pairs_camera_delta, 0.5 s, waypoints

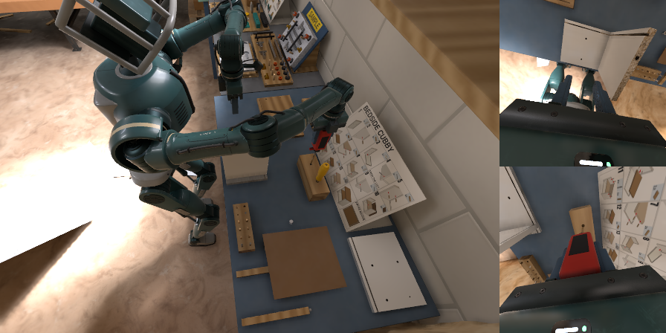R 259 -100 841, -1 57 82, 98 -16 12, 42. L -54 -212 802, -1 53 85, 16 84 -52, 40. Base. Camera 1712, 1 -53 -85

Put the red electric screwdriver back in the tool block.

R: position x=-1 y=+9 z=+14 rotation rx=+0.0 ry=+0.0 rz=+0.1 grip=-21 | L: position x=+0 y=+0 z=+0 rotation rx=+0.9 ry=+0.1 rz=+0.0 | base forward=+0 left=+0 turn_left=+0.0
